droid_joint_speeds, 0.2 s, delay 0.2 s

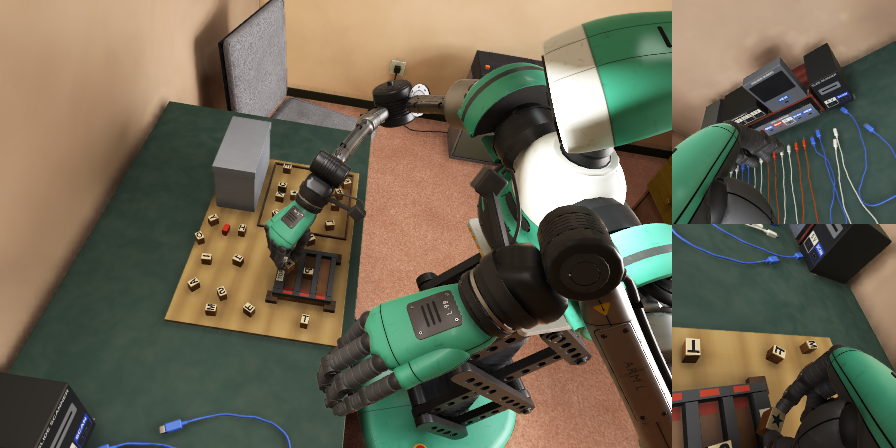R joints 47 52 -55 118 48 -63 25, 467 -113 79, 0 0 -100, 84 55 0, 6, tips 15 32 124, 15 63 125, 6 44 69, -9 40 61, -20 39 55. L joints 104 69 -53 109 84 -104 37, 438 301 449, 0 0 -100, -100 0 0, 96, tips 15 12 123, 21 -106 124, 4 -106 125, -13 -107 122, -28 -104 102. Torso joints 283. Base. Camera 583 498 902, -21 -64 -74, -98 18 12

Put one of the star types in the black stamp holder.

[-0.36, -0.17, -0.08, 0.44, -0.81, -1.17, 1.42, 1.00, 0.000, 0.000, 0.000, 0.000, 0.000, 0.000, 0.000, 0.000, -0.007, 0.000, 0.002, -0.007, -0.001, 0.005, -0.005, 0.00, 0.00, 0.00, 0.00, 0.00, 0.00, 0.00, 0.00, 0.000, 0.000, 0.000, 0.000, 0.000, 0.000, 0.000, 0.000, 0.000, 0.000, 0.000, 0.000, 0.000, 0.000, 0.000, 0.000, 0.000, 0.000, 0.00]
